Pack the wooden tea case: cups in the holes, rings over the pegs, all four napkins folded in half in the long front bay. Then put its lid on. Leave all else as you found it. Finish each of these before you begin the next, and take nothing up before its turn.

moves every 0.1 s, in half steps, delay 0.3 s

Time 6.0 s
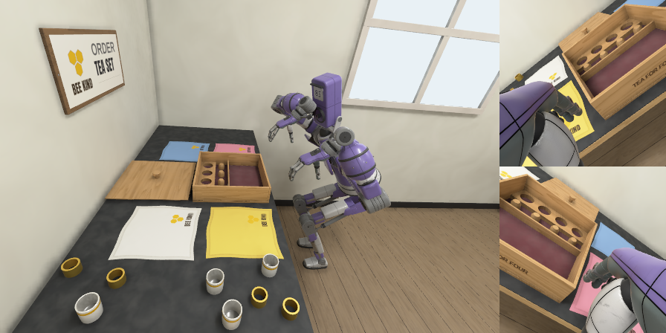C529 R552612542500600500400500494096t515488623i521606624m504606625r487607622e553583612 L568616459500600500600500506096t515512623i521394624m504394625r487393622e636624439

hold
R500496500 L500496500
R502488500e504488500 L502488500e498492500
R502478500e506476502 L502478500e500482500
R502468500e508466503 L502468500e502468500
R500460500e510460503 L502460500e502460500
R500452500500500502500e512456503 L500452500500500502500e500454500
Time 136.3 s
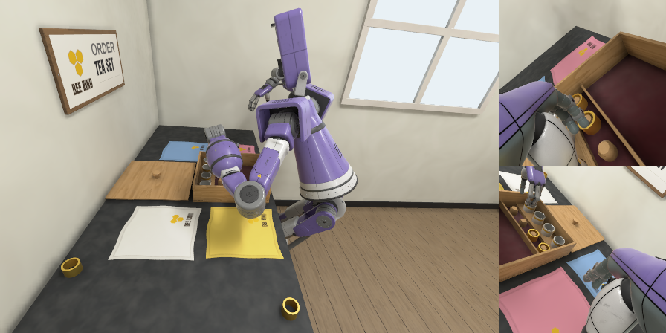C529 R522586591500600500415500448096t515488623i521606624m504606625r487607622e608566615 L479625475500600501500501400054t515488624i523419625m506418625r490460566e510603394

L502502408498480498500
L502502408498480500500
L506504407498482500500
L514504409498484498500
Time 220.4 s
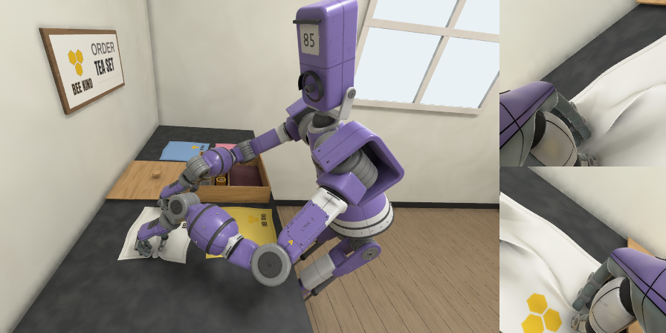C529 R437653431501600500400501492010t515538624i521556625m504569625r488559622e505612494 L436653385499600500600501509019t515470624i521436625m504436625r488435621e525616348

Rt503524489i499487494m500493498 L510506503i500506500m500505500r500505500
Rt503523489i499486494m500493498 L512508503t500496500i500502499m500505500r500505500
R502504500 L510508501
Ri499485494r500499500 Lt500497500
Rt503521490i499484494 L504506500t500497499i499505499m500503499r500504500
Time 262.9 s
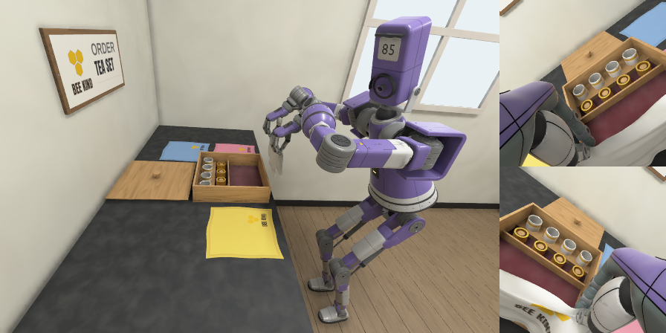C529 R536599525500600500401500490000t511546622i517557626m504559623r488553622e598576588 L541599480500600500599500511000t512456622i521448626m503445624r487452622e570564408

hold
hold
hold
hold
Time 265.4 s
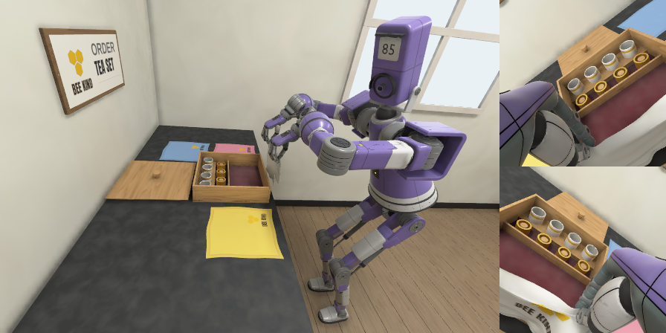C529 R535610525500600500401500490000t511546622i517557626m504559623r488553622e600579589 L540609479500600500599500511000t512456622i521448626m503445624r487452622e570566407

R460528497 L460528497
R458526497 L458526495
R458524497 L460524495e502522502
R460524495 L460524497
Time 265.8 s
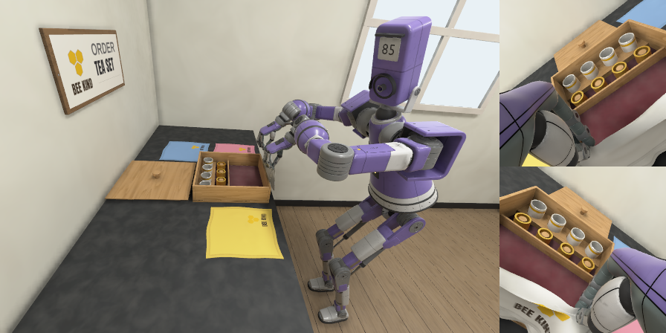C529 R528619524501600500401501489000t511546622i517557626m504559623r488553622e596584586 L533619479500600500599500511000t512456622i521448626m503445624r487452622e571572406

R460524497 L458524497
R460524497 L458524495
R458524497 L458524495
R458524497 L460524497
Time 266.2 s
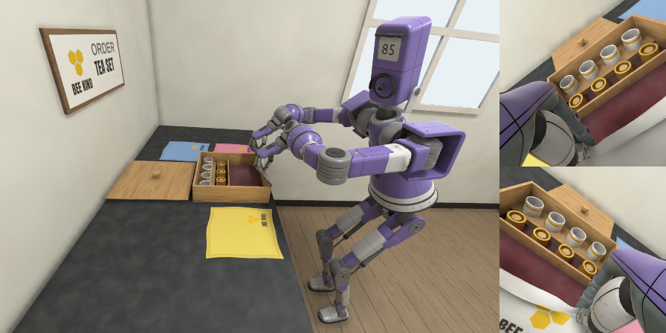C529 R519624523501600500401501490000t511546622i517557626m504559623r488553622e592588581 L524624478501600500599500511000t512456622i521448626m503445624r487452622e571575408

R460524497 L462526496
R462526496 L462526496
R462526496 L462526496
R466524496 L468524496
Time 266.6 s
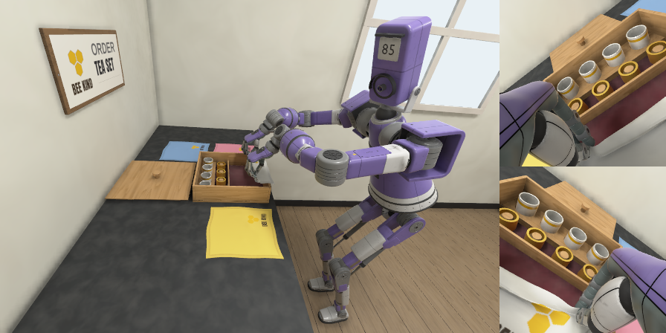C529 R511629522501600500401501490000t511546622i517557626m504559623r488553622e588591577 L515629477501600500599499511000t512456622i521448626m503445624r487452622e571578410

R474520498 L474520496e499502512
R478518497 L478518497
R484514499 L482512499
R488510499 L488510499
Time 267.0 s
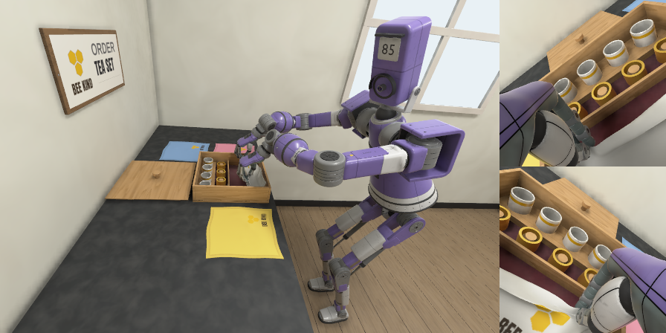C529 R502635521501600500401501490000t511546622i517557626m504559623r488553622e584594572 L507635476501600500599499511000t512456622i521448626m503445624r487452622e571580413

R494504500 L494504498
hold
hold
hold
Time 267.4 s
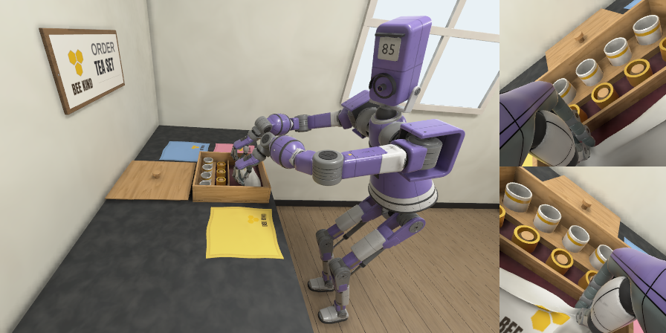C529 R498638520501600500401501490000t511546622i517557626m504559623r488553622e582595569 L503638475500600500599500511000t512456622i521448626m503445624r487452622e570581415

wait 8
R496502500 L496502500500500498500
R494504498500500498500 L494504500502500496500
R490506499502498494500 L492506500502500496500
R488508499501498492500 L488508499502500494500
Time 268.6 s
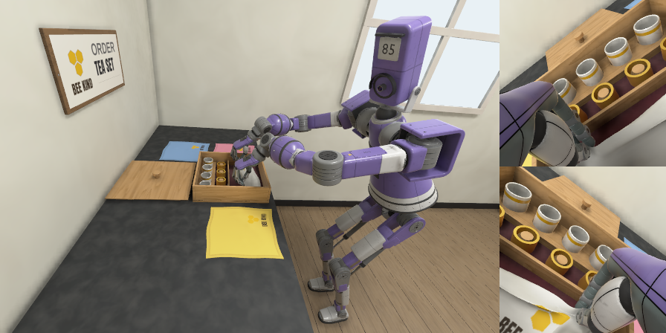C529 R498638521500600500401500490000t511546622i517557626m504559623r488553622e582595569 L503638475500600500599500511000t512456622i521448626m503445624r487452622e570581415

R488510499501500492500 L488512499501500492500
R486512499501500492500 L488514499501500492500
R486514499501500492500 L486512499501500492500
R488514499500500492500 L486512499500500492500
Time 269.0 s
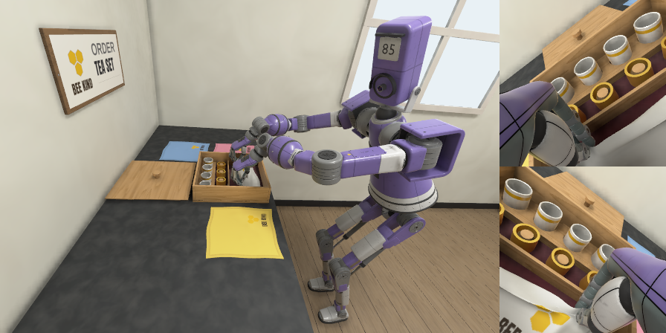C529 R496639520504600501401504489000t511546622i517557626m504559623r488553622e580595566 L501639475504600501599496511000t512456622i521448626m503445624r487452622e570581417

R490514499500500492500 L490514499500500492500
R490514499502500494500 L492516500501500492500
R492512499502500494500 L492514499502500494500
R494512500 L494510498500500496500
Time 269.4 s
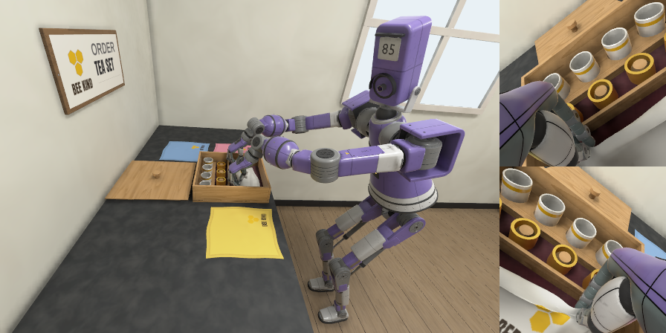C529 R494642520511599501401511489000t511546622i517557626m504559623r488553622e577595562 L499642475511599502599489511000t512456622i521448626m503445624r487452622e570582422

R496510500500500496500 L496508500500500496500
R498510502 L496508500
L496506500
R500510500502500498500
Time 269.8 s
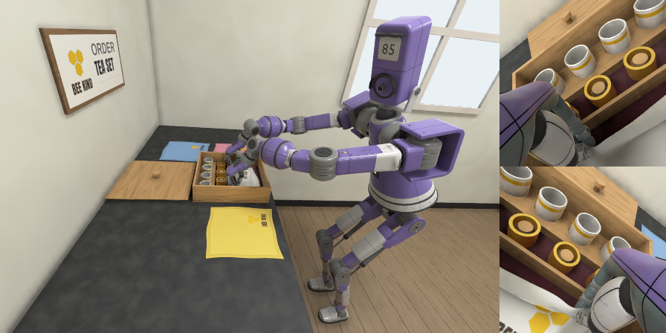C529 R492645520515599502402515489000t511546622i517557626m504558623r488553622e574595558 L497645475516599502598484511000t512456622i521448626m503445624r487452622e570583426

hold
hold
hold
R498502500500500500500 L498502500500500500500
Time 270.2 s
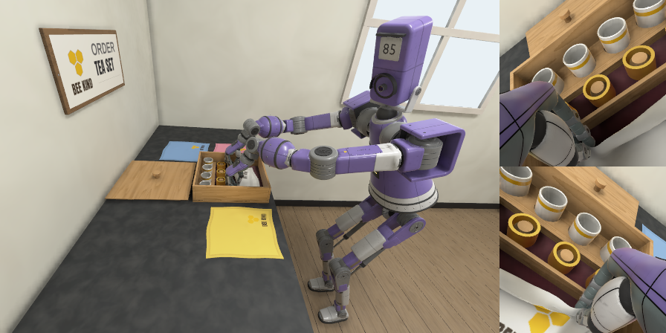C529 R492645520516599502402516489000t511546622i517557626m504558623r488553622e574595558 L497646475516599502598483510000t512456622i521448626m503445624r487452622e570583428

hold
hold
hold
hold
R498502500500500500500 L498500500
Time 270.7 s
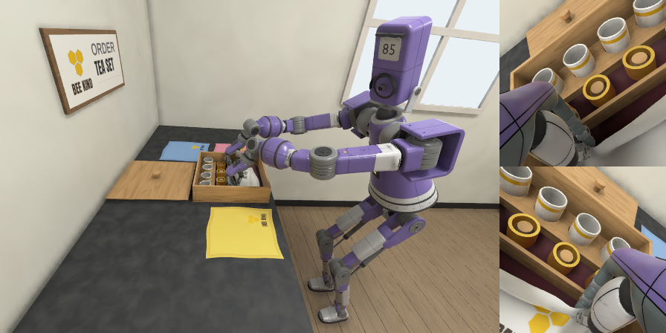C529 R492645520515599502402515489000t511546622i517557626m504559623r488553622e574595558 L497646475516599502598484511000t512456622i521448626m503445624r487452622e570583428

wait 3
Rt507522489m500498499 Lt506477489i498519492
Rt505511495i503487495m500501500r500504500 Lt505488495i499510496m501501499r500495500
Rt504493500i503500498m500504501r500508500 L500502500t504505500i500493500m500494501r500491500
Rt503484502i503508499m500506502r500507499 Lt504514502i500487499m500491501r500487500
Rt502482502i502509499m500507502r500508500 Lt504516502i499490498m500490501r501491500
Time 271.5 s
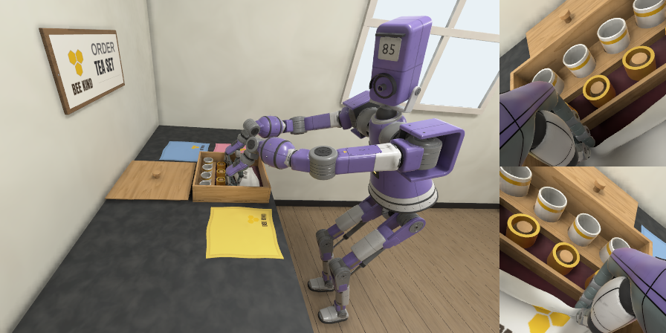C529 R492645520515599502402515489000t512546622i517557626m504559623r488554622e574595558 L497645475516599502598484511000t511457622i521448626m503445624r487452622e570583428

Rt501486502m500506502 Lt501512502i500490500m500488503r500492500
Rt500495501m500506503 Lt500504500i500496500m501487503r500495500
R498502500i500500501m500506503r500502500 Li500498501m501486504
Rt500501500m500507502r500501500 Lm501485504
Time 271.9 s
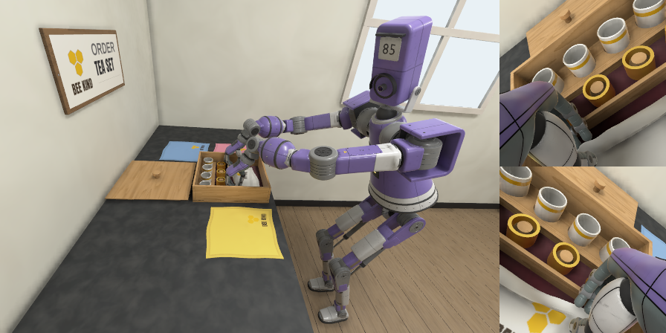C529 R492645520515599502402515489019t515529624i521565625m504562624r488564621e574595558 L497645475516599502598484511016t516471624i521437625m504443622r488438622e570583427

Ri500499500m500507502 Lm500484504
Lm500483505
Rm499507502 Lm500482505
Lm500482505
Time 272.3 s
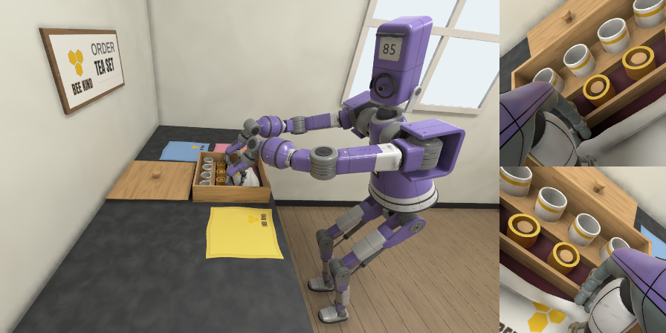C529 R492644520515599502402515489021t515528624i521565626m504563625r488565622e574595558 L498645475516599502598484511018t515471624i521435626m505441623r487435622e570583427

Rm499507502
hold
Rm500507502
Lm499486504
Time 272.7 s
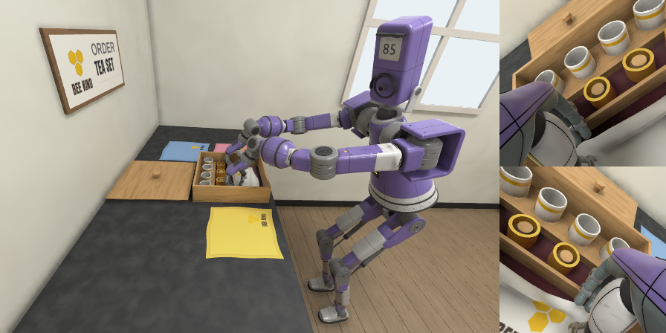C529 R492644520515599502402515489021t515528624i521565625m504564625r488565622e574595558 L497644475515599502598484511021t515471624i521435626m505435625r487435622e570583427

Rm500508502 L496508496
R498500502 L496502494500500500500
R498492504498502500500 L494494492500500502500m499486503
R500478504496502504500m500506502 L496480492498500504500
R502466502499500508500 L500466496499500508500
R506456502499500508500m500496499 L504456498499500510500m500496501
R510452501499500510500m500494498 L508452500501500510500m501509498
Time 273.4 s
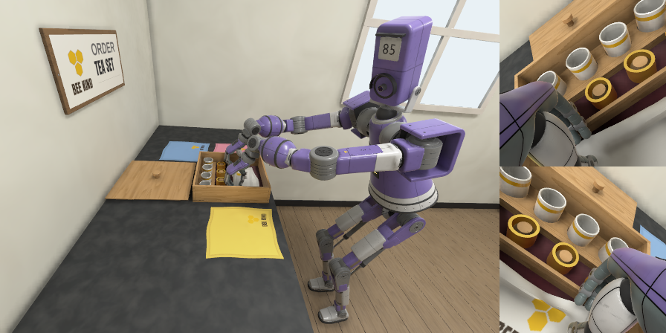C529 R492644520515599502402515489023t515528624i521565625m504569626r488565622e574595559 L497643475514599502598486511023t515472624i521435626m504432626r487435622e570582426

R510454499499500508500m500494498 L510454501500500508500m501512497
R510462501498500506500 L510462501498500506500m500511498
R508466501498500506500 L510468501498502506500m500505499
R508474501500500504500 L510472501e497482488
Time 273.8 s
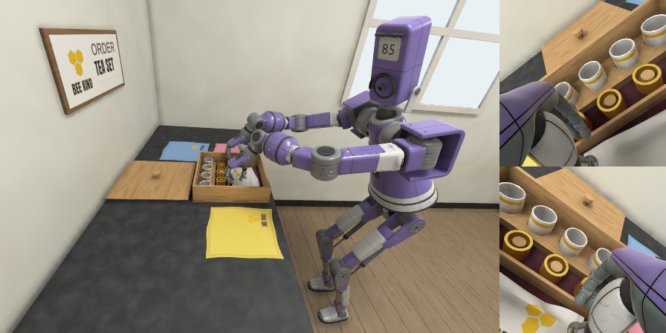C529 R493633520507600500401507489022t515528624i521565625m504567626r488565622e577593564 L497633474506600501599494511025t515472624i521435626m504427627r487435622e570578419

R506480500500500502500 L506480502500500502500
R504486500500500502500 L504488500
L502494500
hold
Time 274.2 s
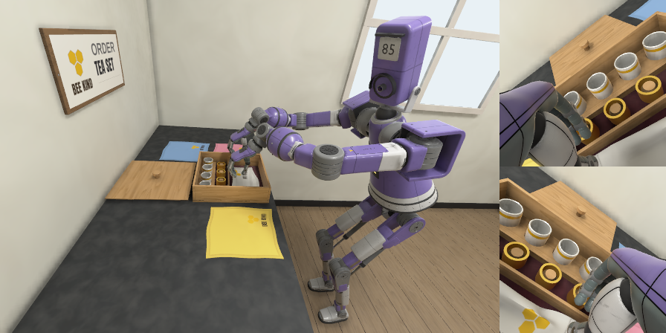C529 R495627521503600500401503489021t515528624i521565625m504565625r488565622e578592566 L499627474502600500599498510022t515472624i521435626m504434626r487435622e569576416

R500500500
hold
R502500496t500495500i500505500m500505500r500505500 L502500496t500504501i500495500m500496500r500495500
R503498486t500490500i500511500m500510500r500510500 L505498486t500510501i500490500m500490500r500490500
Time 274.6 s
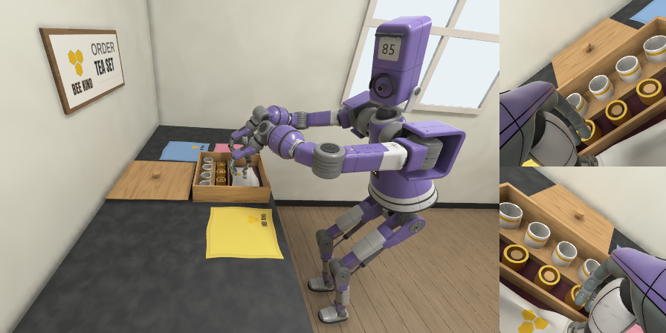C529 R495625521502600500401502490021t515528624i521565625m504565625r488565622e578591567 L500625474502600500599498511022t515472624i521435626m504435626r487435622e569575416

R508494471t500487500i500514500m500513500r500511500 L508496471t500513501i500487500m500487500r500490500
R513492455500500502500t500490500m500510500r500510500 L511494455500500502500t500510500r500490500
R515490445 L515490445
R518488435e482500475 L518488437e516492435
R518488431500500502500e480498471 L520488435500500500500e518488435
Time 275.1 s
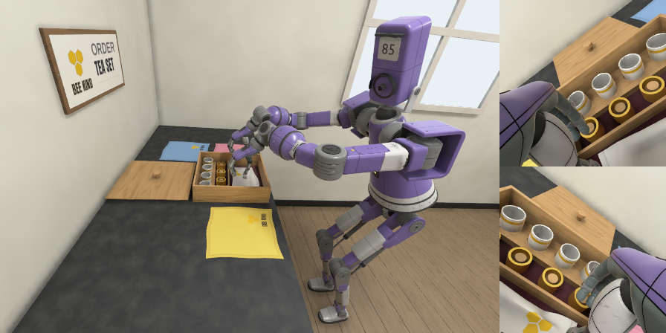C529 R496625518502600500401502489039t515520624i521574625m504574625r487574622e578591566 L501625471502600500599498511039t515480625i521426626m504426626r487426622e570575412

R518490433 L518488435
R518490439 L516492441
R515490449 L515492449498500500500
R511492459 L513494459
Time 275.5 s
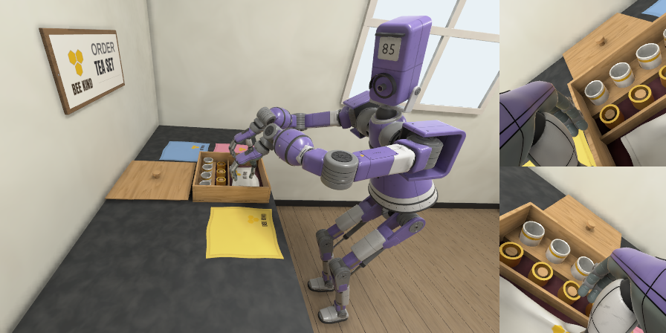C529 R500622504501600500401501490050t515514624i521579625m504579625r487580622e574592561 L505622458500600500599500510049t515485625i521421626m504421626r487421622e573573398

R508496471 L508494469500500500500
R505498480500500500500 L505496480
R501498490
hold
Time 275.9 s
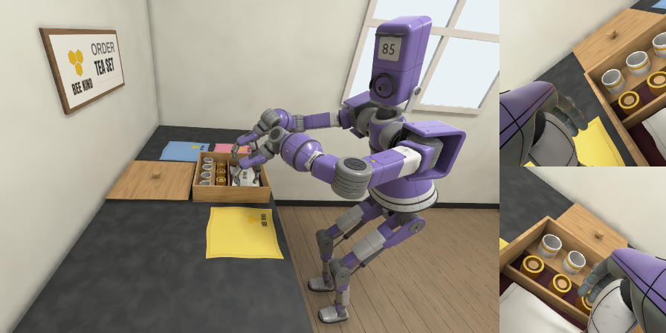C529 R504620492500600500401500490050t515514624i521579625m504580625r487580622e570593553 L508620446500600499599500510049t515485625i521421626m504421626r487420622e579573387

hold
hold
R501500488t500499500i500501500m500501500r500501500 L501500486t500502500i500499500m500499500r500499500
R500500472 L500500470
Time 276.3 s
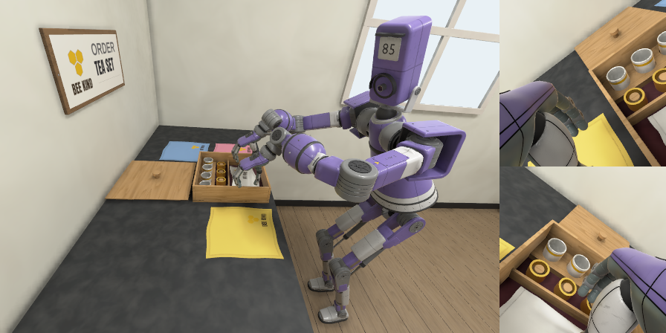C529 R504620490500600500401500490050t515514624i521579625m504580625r487580622e570593552 L509620444500600500599500510049t515485625i521421626m504421626r487420622e579573386

R501500454 L501502454
R500500442500502502500 L500502442500502500500i500499500e526494460
R502502430 L500500430e531492454
R501502426 L499500424e533494456
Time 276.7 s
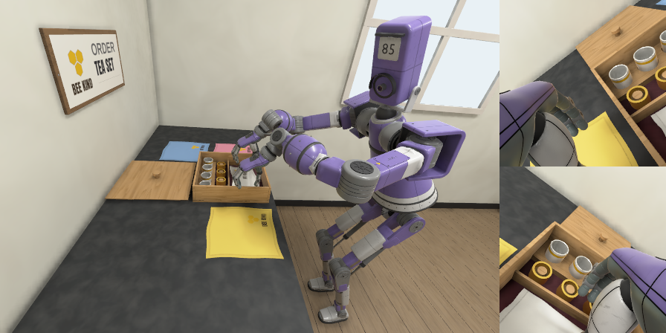C529 R504620486500600500401500490051t515514624i521580625m504580625r487581622e568593548 L509620440500600500599500510051t515487625i521420626m504420626r487420622e582573382

R501502422 L501502420
R501502422 L501504422
R501504424e486492435 L501506424
R501506422e490488435 L499504422
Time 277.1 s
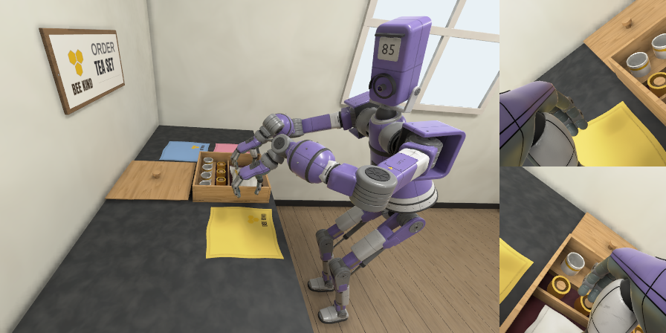C529 R505620470500600500400500491052t515513624i521580625m504580625r487581622e564593535 L509620424500600500600500509052t515487625i521420626m504420626r487420622e589572372

R501508422 L501506422500502500500
R503514426500502502500 L501512426
R502534442 L502536442
R502556460 L501556458
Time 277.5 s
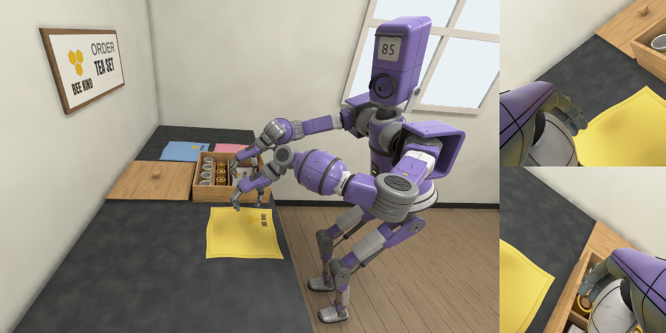C529 R505621455500600500400500491052t515513624i521580625m504580625r487581622e562592524 L509621410500600500600500509052t515487625i521420626m504420626r487420622e595572367

R501570476 L500568474
R501574484 L499574484e504522502
R501572490 L500572492
R500568496 L502568496
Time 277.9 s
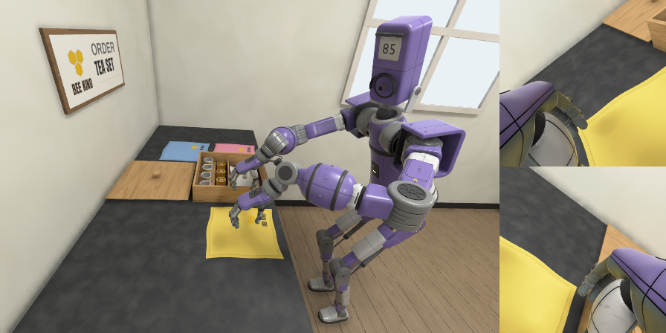C529 R505628442499600500400499492052t515513624i521580625m504580625r487581622e564593511 L510628396500600500600500508052t515487625i521420626m504420626r487420622e601575363

R500558500e508518500 L502558500
R502546502 L500546500
R500534502 L500536500
R500524498 L500524502
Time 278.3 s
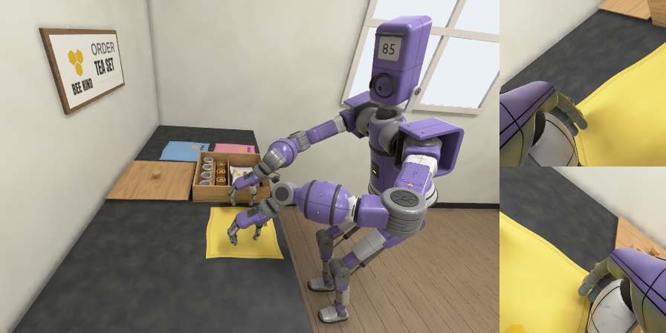C529 R505644440499600500400499492052t515513624i521580625m504580625r487581622e567600509 L510644394500600500600500508052t515487625i521420626m504420626r487420622e601580364

R500514500 L500514500
hold
hold
hold
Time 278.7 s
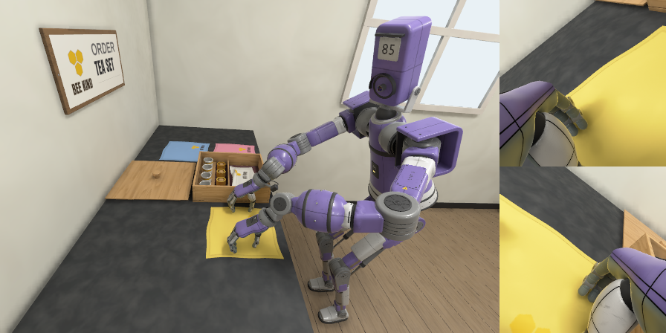C529 R506652440499600500400499492052t515513624i521580625m504580625r487581622e568602508 L510652394500600500600500508052t515487625i521420626m504420626r487420622e600584365

hold
R500504500 L500504500
R500506500 L500506500
R500506500 L500508500
R500506500 Lm500499500
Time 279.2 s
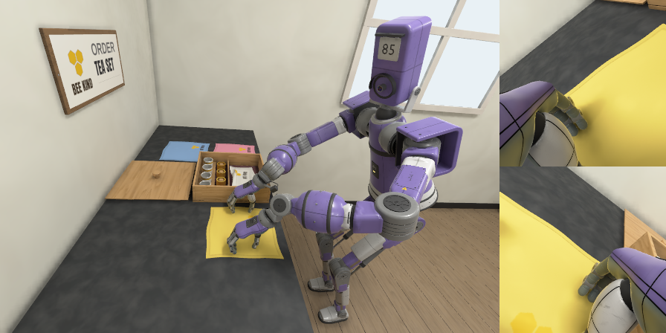C529 R506653440499600500400499492052t515513624i521580625m504580625r487581622e569603508 L510653394500600500600500508052t515487625i521420626m504420626r487420622e600584365

L502510500t500499500
R500508500
hold
Lm500499500
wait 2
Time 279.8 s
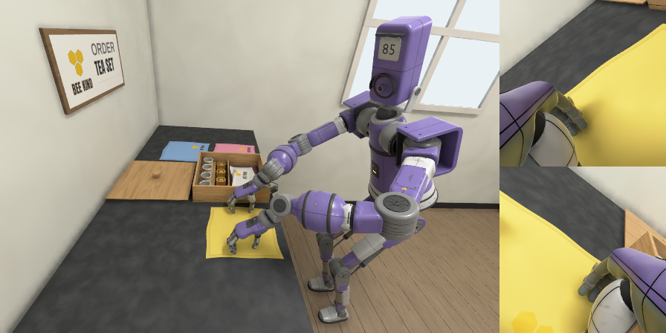C529 R506653440499600500400499491051t514514624i521580625m504581625r487581622e569603508 L510653394499600500600501509052t515487624i521420626m504420625r487420622e600585365

R500506500500500498500t501499501 Lm500499500
R498506500500500496500 L500508500500500498500
hold
Lm500499500
Rt501499500
Lt500498499
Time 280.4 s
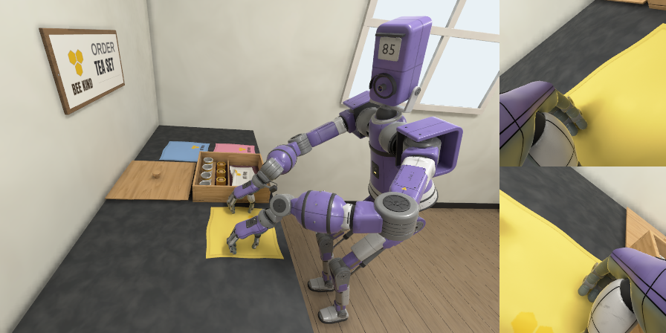C529 R506653440501600500400501491051t515514625i521580625m504580625r487581622e569602507 L510653394500600500600500509052t515487625i521420625m504420625r487420622e600585365

Li501500499
hold
R502506500t501502500i500497501m500498501r500497500 L502508500t500497500i500503500m500502500r500503500
R506506500t500508499i500492500m500492500r500492500 L506506500t500492501i500508501m500508501r500509500
R508506501t500512500i500488500m500488500r500488500 L510506499t500488501i499512501m500511501r500512500
R510508501t500511500i500487500m500488500r500488500 L510508499t500489500i500512500m500512500r500512500
R510508501t500510500i500494500m500501500r500495500 L512510499t500496500i500505500m500502500r500503500
R510508501502500498500t500504500i500494500r500495500 L512510499t501490497i500506498m500506498r500503500
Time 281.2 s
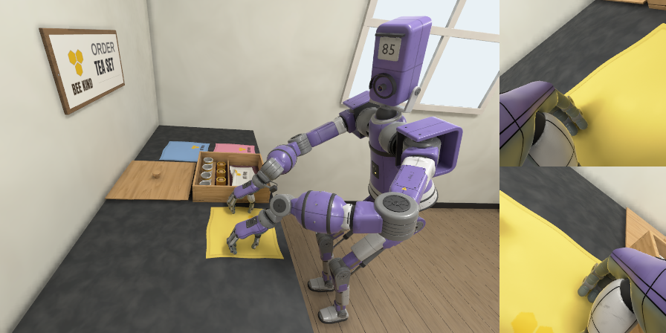C529 R506653440500600500400500491048t515516625i521578626m504580626r487578622e569603508 L510653394500600500600500509048t515484624i521421625m504420625r487423622e600585365

R508508501t500504500 L510510499t502479494i499512497m500510498r500502500
R508508501t501508498i500490498m500493499 L510508499t503473490i499516495m500514497
R510508501t502519493i499484495m501488498r500498500 L510508499m500512497r500502500
R512508501t503527489i499478493m501486497r500498500 L510506499t501488496i500508498m501510498r500503500
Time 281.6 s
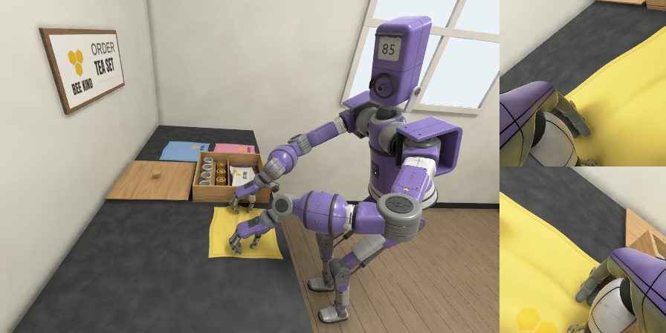C529 R507653440500600500400500491031t515527625i521570626m504576626r487567622e569603509 L511653394499600500600501508031t515474624i521433625m504423626r487432622e602585364

R508506501r500497500 L510504499t501493498i500507498m500507499r500504500
R506504502t501512495m500495499 Lt498518507i501493503m500497503r500500499
Rt501509497i500491498r500498500 L506504500t498514506i500495502m500496503r500500499
R504504500t501506498i500492498r500498500 Lt499503502i500501500m500499501r500503500
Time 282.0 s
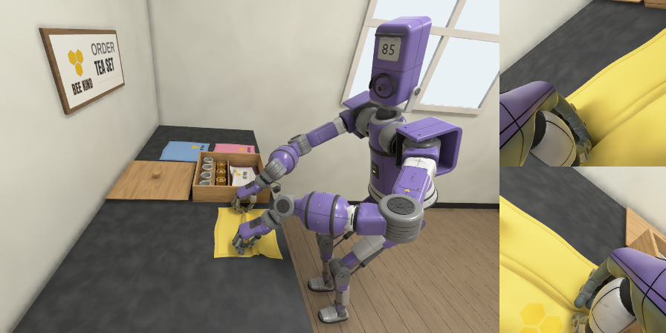C529 R509653440500600500400500491004t516543620i520557623m504566624r488564622e569604509 L513654394500600500600500508000t517453618i520443622m504436623r487436622e603585364

Rt500502500i500494499m500498500r500497500 Lt501493498i500504499m500502500
Rt500499501i500496499r500497500 L502506500t500497500i500503500m500501500r500504500
Rt499496502i500497500m500500501 Lt500501501i500500501r500502500
Rt499495502i500499500r500498500 Lt500505502i500498501r500502500
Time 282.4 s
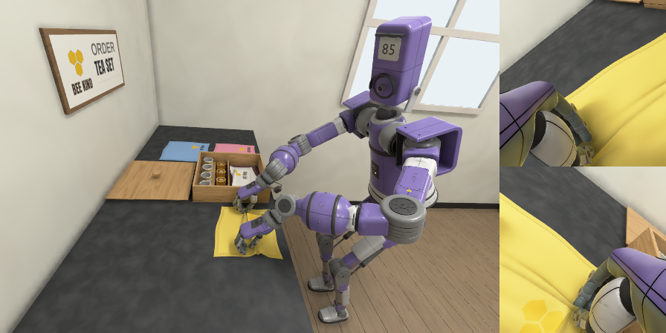C529 R510653440500600500400500491001t516544620i521557624m504563623r488560621e569604510 L514653394500600500600500509005t515459622i521441624m504437624r487438621e603585363

Rt500495502i500500501m500501501 Lr500502500
Lt500504502
Rt500496501i500501501 L502506500t499504502i500497501m500500501
Rr500499500 Lt499505502
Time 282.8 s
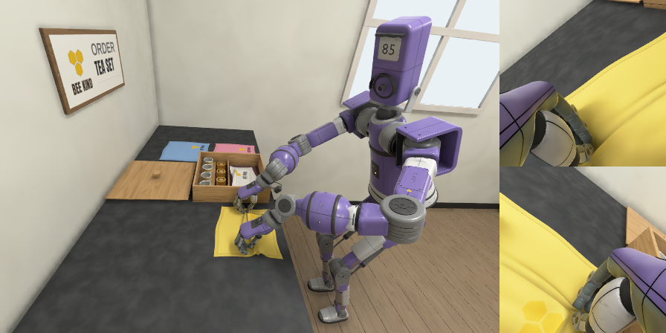C529 R510653440501600500400501491005t515539622i521556624m504563624r488557621e569604510 L514653394500600500600500508003t516458622i521443624m504437624r487442622e603585363

Lr500501500
Rt500497501 Li500498501
Ri500502501
Rt500502500i500499500 L502506500t500505501
Rt501511496i500494498m500497499 L502500500t500510502i500493501m500496501r500494501
Rt502521491i499489495m500494498 L502494500t500517502i500488501m500492501r500488500
Rt503523489i499486494m500493497r500499500 L500484500t500519501i500486500m500490500r501490500
L500476500r500488500
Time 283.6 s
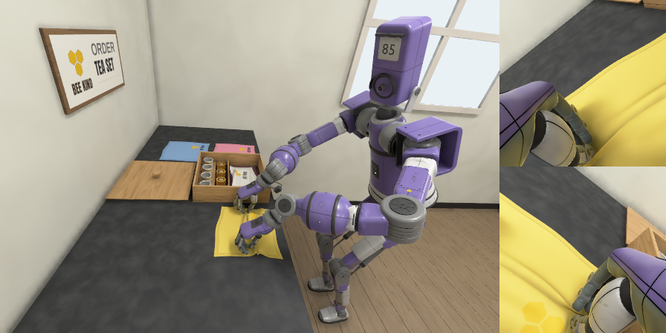C529 R510653440501600500400501491007t515537623i521555625m504563624r488556621e569604510 L514653394500600500600500509003t515459623i521443625m504438625r487444621e603585363

Rm500495498 L504478500
L508488500502498500500
Rt503520491i499486494r500500501 L506504500
Rr500499501 L504516500500500500500
